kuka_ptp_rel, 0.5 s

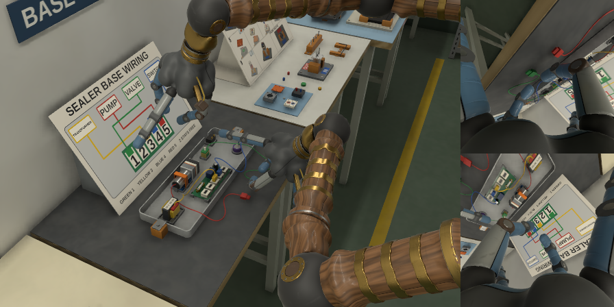R joints 15 83 -82 77 62 -85 60, 869 27 246, 37 0 -93, 93 2 37, 23, tips 0 -22 179, 146 0 158, 0 21 179, -146 0 157. L joints 19 49 -92 100 9 -87 -11, 704 -90 21, 64 0 -76, 0 100 0, 27, tips 0 24 162, 146 0 157, 0 -23 163, -146 0 157. Torso joints 404. Base. Camera 321 750 873, 37 -67 -64, -88 -48 -1

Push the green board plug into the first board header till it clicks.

R: PTP_REL {A1 -0.06, A2 -0.07, A3 -0.04, A4 -0.10, A5 -0.06, A6 0.08, A7 -0.02}
R: GRIP(22.9)
L: PTP_REL {A1 0.42, A2 -0.03, A3 -1.44, A4 -1.74, A5 0.08, A6 2.99, A7 -0.41}
L: GRIP(25.8)
L: SET_thumb({thumb_x 0.0, thumb_y -1.1, thumb_z -0.1})
L: SET_index({index_x -0.6, index_y 0.0, index_z 0.5})
L: SET_middle({middle_x 0.0, middle_y 2.7, middle_z -1.2})
L: SET_ring({ring_x 0.8, ring_y -0.6, ring_z 0.8})
SET_torso({t1 1.4})
